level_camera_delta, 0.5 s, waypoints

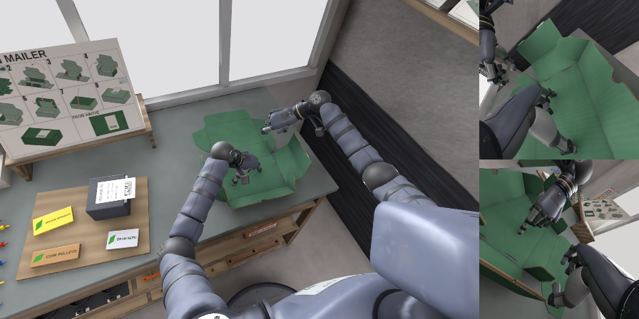R 176 726 664, -19 95 26, -95 -11 -28, 25, tips 17 19 107, 16 74 108, 6 44 74, -10 40 66, -21 39 59. L 84 798 503, -2 100 0, -85 -1 -53, 72, tips 16 11 122, 15 -107 123, 6 -43 74, -10 -40 66, -22 -39 59. Base. Camera 810, 6 81 59, 100 -7 0

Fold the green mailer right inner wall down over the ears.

R499534507499498503489t501509498i502492498m500499499r500500499l500501499 L501517499499500500497t501497501i504496498m500500501r500500499l500500500 B500500500
